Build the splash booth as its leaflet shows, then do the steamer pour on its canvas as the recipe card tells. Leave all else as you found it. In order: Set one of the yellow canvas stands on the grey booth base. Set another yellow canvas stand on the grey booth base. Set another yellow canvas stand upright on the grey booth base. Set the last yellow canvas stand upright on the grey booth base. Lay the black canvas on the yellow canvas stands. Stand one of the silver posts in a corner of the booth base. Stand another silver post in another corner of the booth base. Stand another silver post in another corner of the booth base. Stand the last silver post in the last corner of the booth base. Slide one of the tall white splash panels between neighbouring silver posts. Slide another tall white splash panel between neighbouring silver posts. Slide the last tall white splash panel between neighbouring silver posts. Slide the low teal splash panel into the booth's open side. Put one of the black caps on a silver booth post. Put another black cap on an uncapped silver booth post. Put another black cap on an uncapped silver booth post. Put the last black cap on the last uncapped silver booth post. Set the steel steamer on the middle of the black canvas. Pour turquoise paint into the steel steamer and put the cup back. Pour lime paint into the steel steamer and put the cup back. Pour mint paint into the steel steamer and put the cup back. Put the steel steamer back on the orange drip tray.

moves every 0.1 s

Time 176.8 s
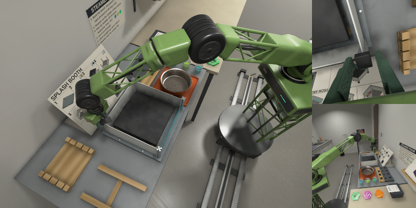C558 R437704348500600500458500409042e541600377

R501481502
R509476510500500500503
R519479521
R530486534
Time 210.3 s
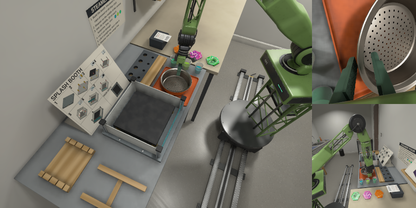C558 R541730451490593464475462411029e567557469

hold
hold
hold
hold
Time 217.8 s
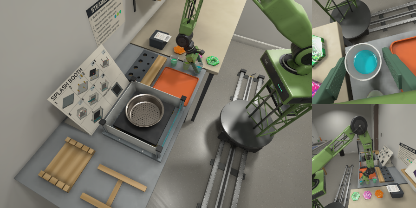C558 R579726463552582475457500410072e565562473

R502510499
R501503500
hold
R500500500500500500475
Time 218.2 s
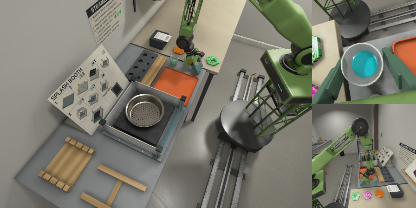C558 R580730463552582475457500410072e564564474

hold
hold
hold
hold
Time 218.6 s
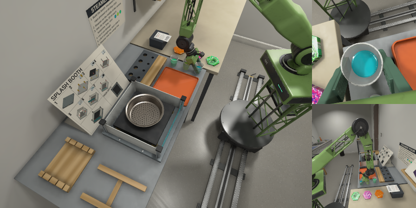C558 R579730463552582475457500410053e564564474

hold
hold
R500500500500500500490
hold
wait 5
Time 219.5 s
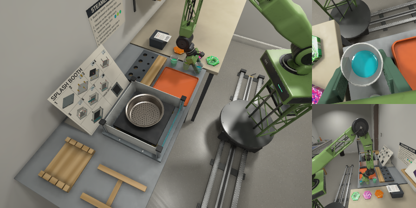C558 R579730463552582475457500410053e564564474

hold
hold
R500490500
R500479500
R500467500
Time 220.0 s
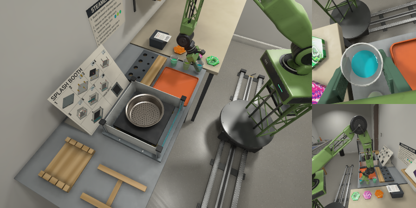C558 R579726463552582476457500410053e566560473

R499460498
R492458491500500501500
R484460483501500502500
R475465475501500503500
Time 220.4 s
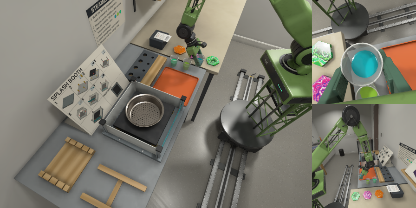C558 R575707458550583477457500410053e576545467

R470469470501500503500
R467471467502500504500
R466472466502500504500
R466474465501500504500
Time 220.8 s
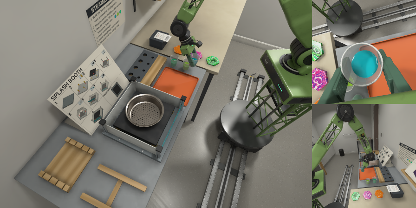C558 R562695446546586479458501409053e582536453

R464478465501500504500
R463482464502501505500
R463486462502501505500
R462490461502500505500
